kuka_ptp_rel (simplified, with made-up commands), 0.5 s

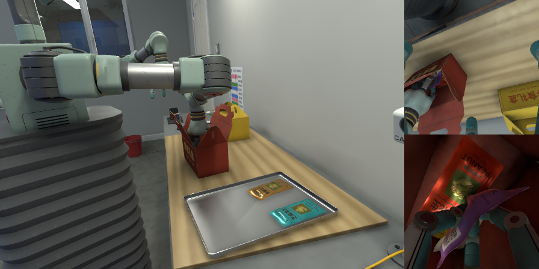R joints 86 26 -106 99 -122 86 64, 485 -104 73, 0 1 -100, -96 26 1, 4, tips 0 -10 147, 8 6 146, -9 6 146. L joints 91 36 -69 101 -133 136 90, 488 163 303, -3 -8 -100, 27 96 -9, 142, tips 0 82 147, 71 -41 147, -71 -41 147. Torso joints 502. Base. Camera 38 -814 426, 52 80 -31, 82 -56 -9

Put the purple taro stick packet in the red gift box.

R: PTP_REL {A1 -0.01, A2 -0.01, A3 0.01, A4 -0.05, A5 0.01, A6 0.00, A7 -0.04}
R: GRIP(0.0)
L: PTP_REL {A1 0.00, A2 -0.01, A3 -0.01, A4 -0.05, A5 0.00, A6 -0.01, A7 -0.03}
